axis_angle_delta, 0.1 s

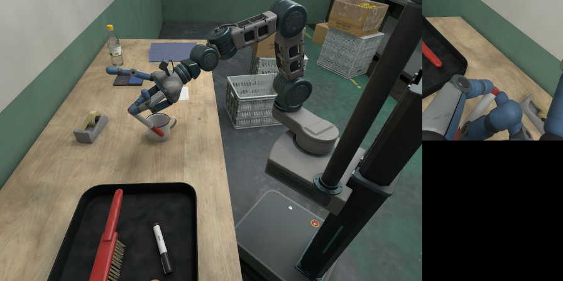R 459 496 1093, 24 88 -41, 87 -38 -32, 11, tips 0 -12 157, 124 0 138, 0 18 161, 24 0 99. Camera -102 816 1507, 48 -58 -65, -75 -66 3

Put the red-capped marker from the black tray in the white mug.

position: 4.2 -3.1 1.4; rotation: 0.17 -0.80 -0.58 9.6; gripper: 0.0; thumb: 0.0 0.9 -0.4; index: 0.0 0.0 0.0; middle: 0.0 -1.4 -0.6; ring: 0.0 0.0 0.0
